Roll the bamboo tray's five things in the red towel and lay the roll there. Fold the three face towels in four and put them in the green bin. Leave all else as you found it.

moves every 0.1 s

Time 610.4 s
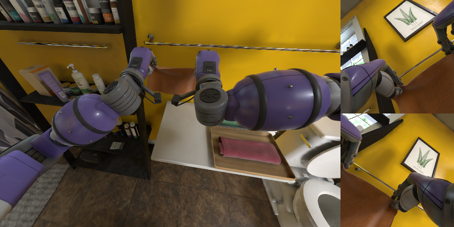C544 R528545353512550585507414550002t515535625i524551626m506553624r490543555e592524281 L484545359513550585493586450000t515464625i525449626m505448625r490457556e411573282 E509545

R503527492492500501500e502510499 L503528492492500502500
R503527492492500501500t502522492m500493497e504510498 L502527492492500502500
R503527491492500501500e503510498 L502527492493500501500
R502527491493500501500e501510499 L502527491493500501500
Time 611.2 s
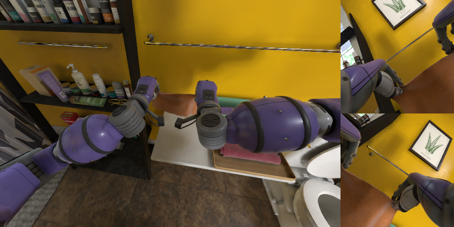C544 R530569345511566575510425565002t515535625i523551626m506552624r490543555e594533280 L486569351511566575490575435000t515464625i524449626m505448624r490457556e410579275 E509545

R502528490496500500500e500513499 L502528491496500500500
R502527491496500501500e499512499 L502528491496500501500
R502528491496500501500 L502528491496500501500
R501528492497500500500 L501528492
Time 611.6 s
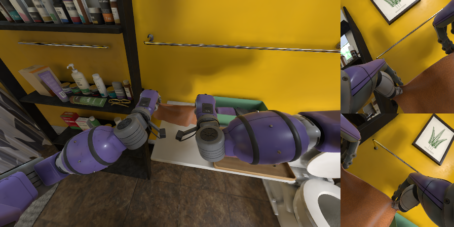C544 R531581341510570571510428569002t515534625i523550626m506552624r490543555e594539279 L486581348511570571489572431000t515464625i524449626m505449624r490457556e410582270 E509545

R501528493498500500500 L501528493498500500500
R501528494e497515499 L500528494
R501527495499500500500e496513500 L500527495
R500526495e495514500 L500526495
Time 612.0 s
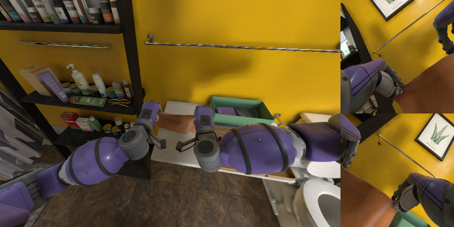C544 R531592338511571570510429570002t515534625i523550626m506552624r490543555e593546279 L487593345511571570489571430000t515464625i524449626m505449624r490457556e409586265 E509545

R499526495e495516499 L500526495
R499525494e495516499 L499525493
R499524492e495515499 L499524492
R499522489 L498522489
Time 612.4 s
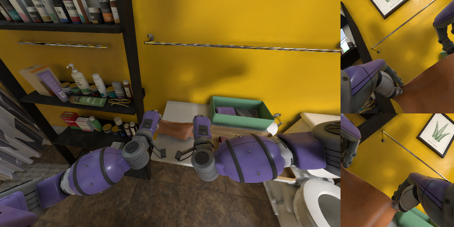C544 R531603335511571570510429570002t515534625i523550626m506552624r490543555e591552278 L486602342511571570489571430000t515464625i524449626m505449624r490457556e409589260 E509545

R498521486501500500500e497520493 L498521486e498503488
R497521483e499526489 L498520483501500500500e497503486
R497519481501500500500e501528486 L497519481e497503485
R497519480e501527484 L496519480e496504484
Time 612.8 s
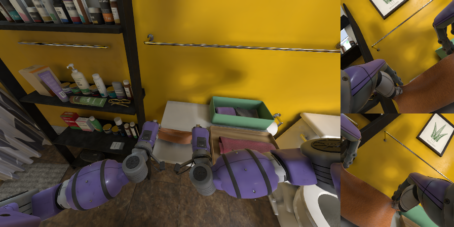C544 R530610329511570571510429569002t515534625i523550626m506552624r490543555e590562274 L485610336511570571489571431000t515464625i524449626m505449624r490457556e408590254 E509545

R497518480501500500500e500526483 L496518480501499500500e497503484
R498517479e500525482 L497518480
R497516479501500500500e500524481 L497517479501500500500
R497516480501500500500e499523481 L497515480
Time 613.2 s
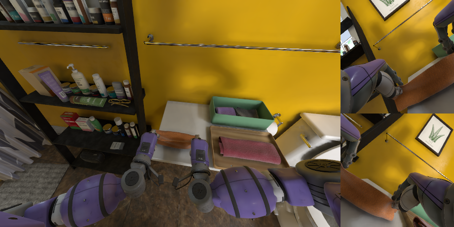C544 R529618319511569571510428568002t515535625i523550626m506552624r490543555e591573267 L484618326511569572490572432000t515464625i524449626m505449624r490457556e407592247 E509545

R497516480501500500500e499522480 L497515480501500500500
R497513481501500500500e499520481 L497514481
R497512481501500500500e498516484 L497512481501500500500
R497510482501500500500e498514485 L497511482
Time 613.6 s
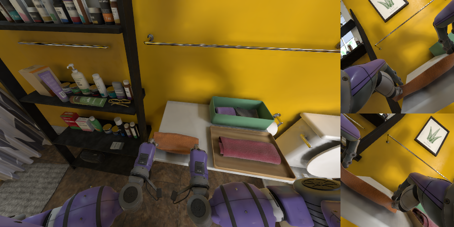C544 R528623312511568572510427568002t515535625i523550626m506552624r490543555e590581259 L483623319511568573490573433000t515464625i524449626m505448624r490457556e406592242 E509545

R497509483501500500500e499514483 L497509483501500500500
R498508485501500500500e499512485 L498507485
R499506486e499510486 L498506486
R498505487e500509486 L498505487
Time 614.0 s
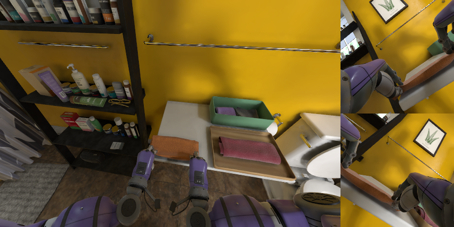C544 R527627305511567573510426567002t515535625i523551626m506552624r490543555e590586253 L482627312511567573490574434000t515464625i525449626m505448624r490457556e405592238 E509545

R498504488t502523492e500509487 L498504488
R498503490501500500500e500507489 L499503490
R499503492e500506489 L499503492
R499502495i497489496m499493497e500504490 L499502495
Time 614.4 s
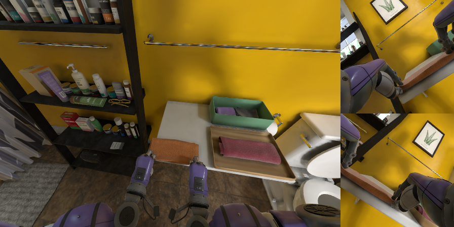C544 R526628301511567574510426566002t515535625i523551626m506552624r490543555e589589248 L481628308511567573490574433000t515464625i525449626m505448624r490457556e404591235 E509545

R500501496e501504492 L499501497
Re501502495
Rm499492497 L500500499
hold
Rt502524491
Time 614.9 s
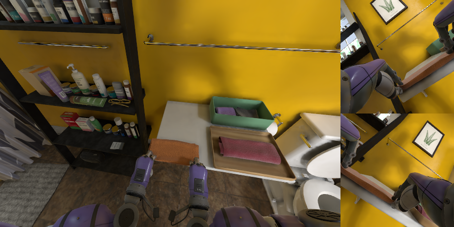C544 R526628300511567574510426566001t515534625i523550626m505551624r490543555e590590245 L481628307511567573490574433000t515464625i525449626m505448624r490457556e404591235 E509545

Rm500493496
hold
R499501499 L500500499
R499501498 L500501498
R499501497 L499501497
R500500497 L499501497
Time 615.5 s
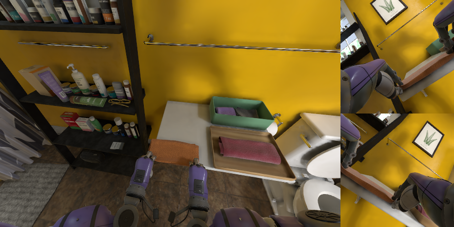C544 R526628299511567574510426566001t515534625i523550626m506551624r490543555e589591245 L481628306511567573490574434000t515464625i525449626m505448624r490457556e404591234 E509545

R500500498
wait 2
Ri498490496
Rt502514495i500498499m500501499r500499502 Lt501489496i498502499m501499499r500501502
R500500499t501497498i501513501m501515501r500497506 L500500499t501506499i500487501m501486501r500502506
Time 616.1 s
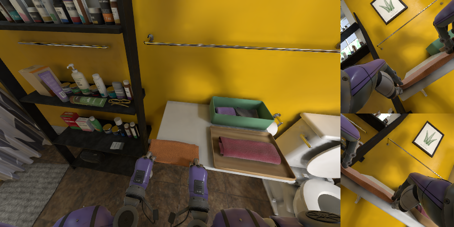C544 R526628299511567574510426566002t515534625i523550626m506553624r490542557e589591245 L481628306511567573490574434001t515464624i524448626m506447624r490458557e404591234 E509545

Rt500484499i502524501m501518501r500499507 Lt500517500i501481500m501478501r500503507
Rt500481500i501523500m501522501r500500507 Lt500521501i500479500m500481501r500502507
Ri499515499m500513500r500499505 Lt500514500i499484499m500487500r500500505
Rt500495500i499507499 Li499492499m500495500
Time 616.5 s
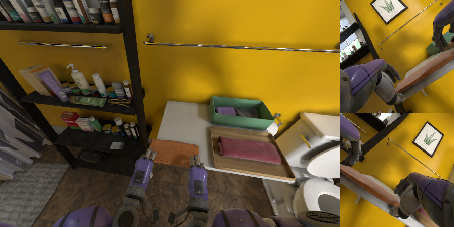C544 R526628299511567574510426566043t515517624i524575626m506576625r490540565e590591244 L481628305511567573490574433042t515482624i524425626m506424625r490460565e404591234 E509545

Lt500501500
hold
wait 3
R500500499 L500499499
R500500498 L500499498
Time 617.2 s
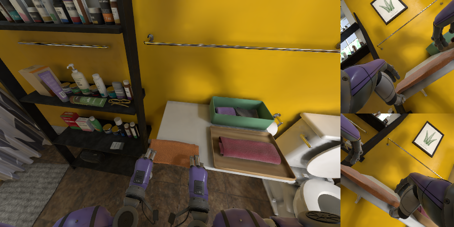C544 R526628299511567574510426566044t515517624i524577626m506576625r490540566e590591244 L481628305511567573490574433044t515483625i524423625m507424625r490460566e404591234 E509545

R499500498
R499499498 L500500499
L500500499
hold
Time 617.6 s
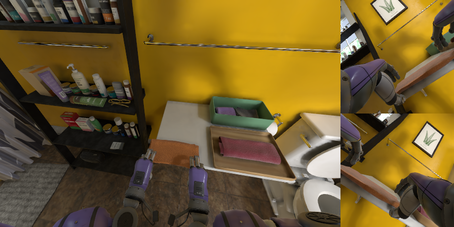C544 R525628298511567574510426566044t515517624i524577626m506576625r490540566e589591244 L481628305511567573490574433044t515483625i524423625m507424625r490460566e403591234 E509545

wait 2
R500500499 L499500499
R500500497 L498499498
R499500494499500500500 L497498496499500500500
R498500492e500504492 L497498495
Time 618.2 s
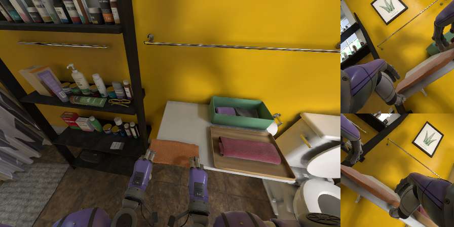C544 R525628297511567573510426566044t515517624i524577626m506576625r490540566e589591243 L480628304511568573490574433044t515483625i524423625m507424625r490460566e403590233 E509545

R498500489e500505488 L495498494498500500500
R498500487499500500500e500506487 L494497494497501500500
R497500488e499505487 L492495495495503501500
R497501489e499505487 L491494498494505502500
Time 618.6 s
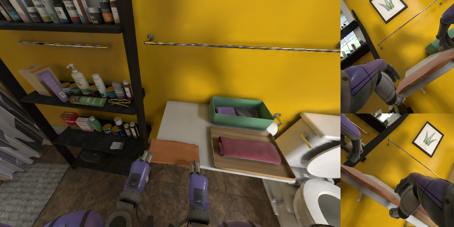C544 R524628292511568572510427567044t515517624i524577626m506576625r490540566e589593238 L478627301511570570489571431044t515483625i524423625m507424625r490460566e399587233 E509545

R497501490499500500500e498504488 L489492502492507502500
R497502490e499505489 L487490506491510502500
R497501492e498504492 L486489509490512503500
R497501493 L486489510489513503500
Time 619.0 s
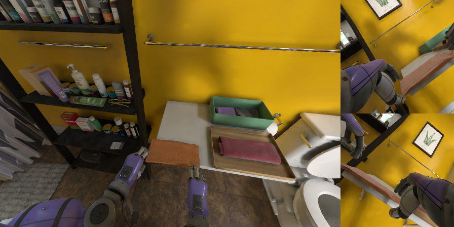C544 R523629288511569572510428568044t515517624i524577626m506576625r490540566e589595234 L473623303518580558476560424044t515483625i524423625m507424625r490460566e389574239 E509545

R498501494499500500500 L488489511489514504500
R499502495 L491490512490514505500
R499501497 L494491514491515505500
L496493514491515505500
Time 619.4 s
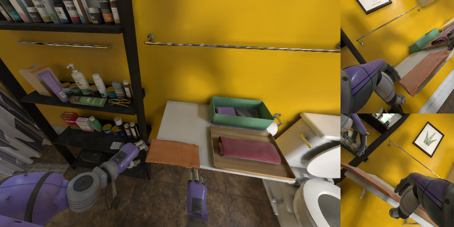C544 R522629286511569571510428569044t515517624i524577626m506576625r490540566e588596233 L469619307522588541456547423044t515483625i524423625m507424625r490460566e382558247 E509545

L496494515491515505500
L497494514491515506500
L497494515492515506500
L498494514493515506500
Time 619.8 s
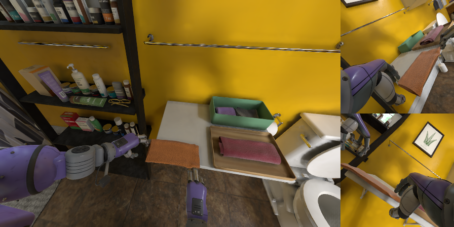C544 R522629286511569571510428569044t515517624i524577626m506576625r490540566e588596233 L468617313522594525436533430044t515483625i524423625m507424625r490460566e380549253 E509545

L499495513494514506500
L499496512495515505500
L500498510496515503500
L500498508498515502500
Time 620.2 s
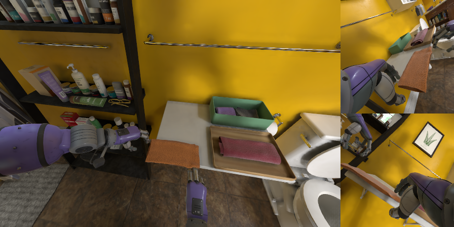C544 R522629286511569571510428569044t515517624i524577626m506576625r490540566e588596233 L467616317519597513421523443044t515483625i524423625m507424625r490460566e382545260 E509545

L500499507500516501500
L501501506500517499500
L501502505500517498500
L501502504501518498500
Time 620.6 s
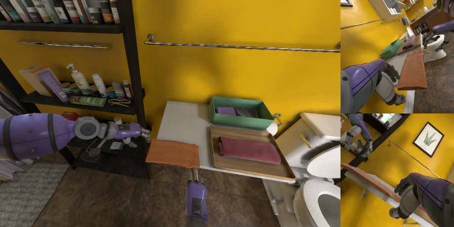C544 R522629286511570571510428569044t515517624i524577626m506576625r490540566e588596233 L467616320522597509410523463044t515483625i524423625m507424625r490460566e384545264 E509545

L502501504501518497500e507508510
L502502505501517496500e508509511
L502504504501516494500e509512510
L503506502501514491500
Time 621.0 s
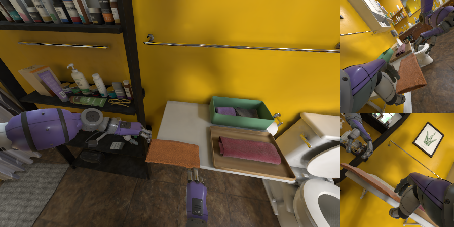C544 R522629286511569571510428569044t515517624i524577626m506576625r490540566e588596233 L468617321529596504405529487044t515483625i524423625m507424625r490460566e387549269 E509545

L504506501501512489500
L505508500501510487500
L505510500500509485500
L505511500499509485500
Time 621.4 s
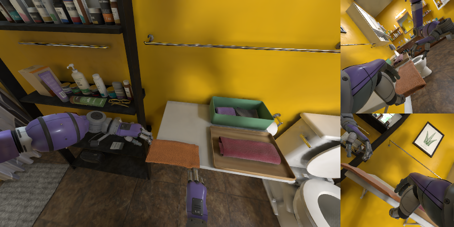C544 R522629286511570571510428569044t515517624i524577626m506576625r490540566e588596233 L471620322547588499412547502044t515483625i524423625m507424625r490460566e391558271 E509545

L505509500499508486500e517528504
L505507500499507488500e517527502
L503507500499506491500e515523501
L502505500500504494500e511515502
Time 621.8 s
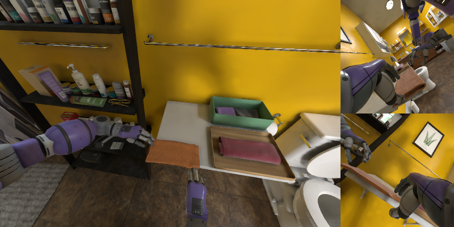C544 R522629286511570571510428569044t515517624i524577626m506576625r490540566e588596233 L473623321561578492422562510044t515483625i524423625m507424625r490460566e398568272 E509545

L501503500500502497500e506508500
hold
hold
hold
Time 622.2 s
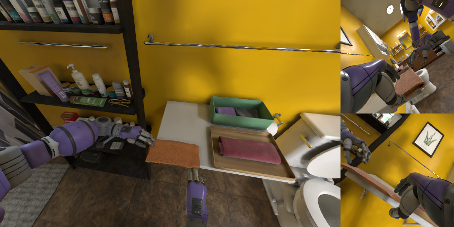C544 R522629286511569571510428569044t515517624i524577626m506576625r490540566e588596233 L473623321563577491424564512044t515483625i524423625m507424625r490460566e400570272 E509545

L500501500499500499500t500496500i500502500m500503500
L500503500499500497500t500494500i500504500m500505500
L499507500499500495500i500504500m500505500e508513497
L498510499499500493500i500504500e512518496
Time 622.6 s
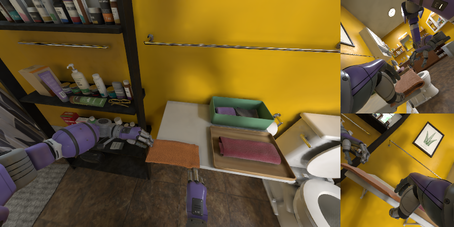C544 R522629286511570571510428569044t515517624i524577626m506576625r490540566e588596233 L473625321567573490428568511034t515477625i524427625m507429625r490460566e402573272 E509545

L498513498499500490500t500497499i500501500e516521497
L499513499498500488500t500491498i500503500m500504499r500500498e521522499
L500514499498500489500t500499500i500500501m500501500r500500501e525523500
L502513499498500490500t500503500i500501500r500500501e526520501
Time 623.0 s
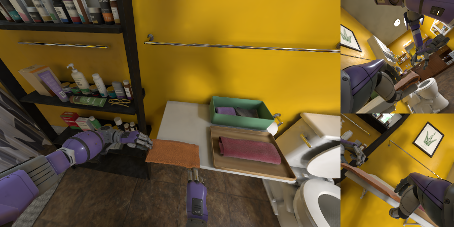C544 R522629286511569571510428569044t515517624i524577626m506576625r490540566e588596233 L473630321578561488440579509028t515473624i524429626m507431625r490460566e410582271 E509545

L504512498499500492500t500505501e525515503
L506510498499500494500m500499500e521511504
L507507499499500496500e516508503
L507505499499500497500e511507501
